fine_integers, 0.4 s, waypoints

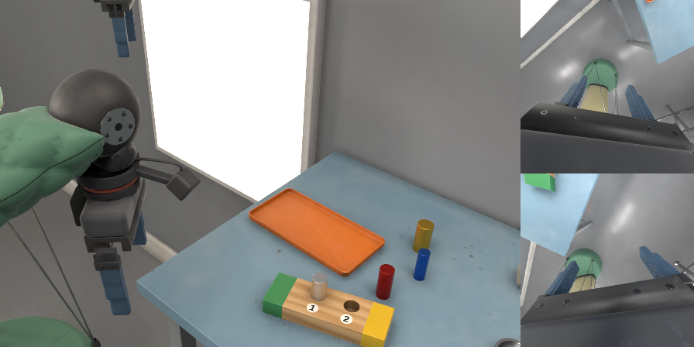R 528 -484 229, 3 -1 -100, -2 -100 1, 110. L 463 4 334, 1 0 -100, 0 -100 0, 70. Camera 660 -978 692, 4 83 -55, 100 -5 0
52755,-48381,22891,31291,-295,517,11000,46301,394,33375,-31393,1,-97,7000

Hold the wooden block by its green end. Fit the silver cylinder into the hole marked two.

58201,-42986,20148,30598,-2139,3569,11000,57871,-9464,30780,-31404,-4,-831,7000
